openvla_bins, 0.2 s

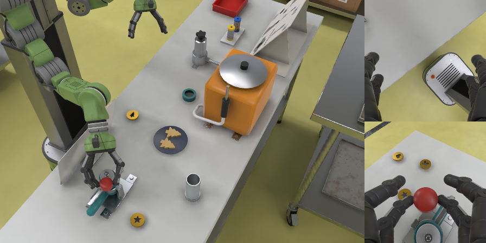R -231 180 1121, 12 99 1, -99 12 -9, 54, tips 18 -35 146, 18 35 147, -18 26 150, -18 -25 150. L -148 -382 1609, 7 91 40, -92 21 -32, 126, tips 18 74 147, 18 -74 147, -18 -74 147, -18 74 147. Base. Camera 1187, 0 -61 -80

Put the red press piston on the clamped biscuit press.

127 123 132 128 128 128 110 128 128 128 128 128 128 128 128 128 128 128 128 128 128 128 128 128 128 255 128 128 128 128 128 128 128 128 128 128 128 128 128 128 128
